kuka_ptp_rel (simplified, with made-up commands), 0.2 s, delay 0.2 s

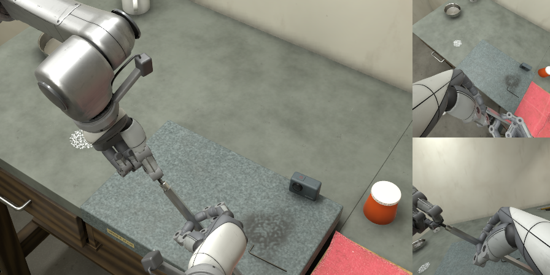R joints 65 54 -21 99 107 -63 39, 663 -119 285, -26 76 -59, 86 46 21, 0, tips 18 41 123, 19 62 124, 7 49 67, -11 46 60. L joints 137 34 -102 64 -56 90 -11, 613 -74 355, 51 -48 -72, 17 -76 63, 0, tips 19 -44 122, 19 -60 123, 7 -47 73, -11 -44 65. Torso joints 632. Camera 565 -689 1092, 14 67 -73, 98 -18 2

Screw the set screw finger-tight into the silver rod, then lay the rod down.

R: SET_thumb({thumb_x -0.5, thumb_y -0.9, thumb_z 0.0})
L: PTP_REL {A1 1.87, A2 2.04, A3 -0.04, A4 7.68, A5 -9.59, A6 -5.80, A7 -7.95}
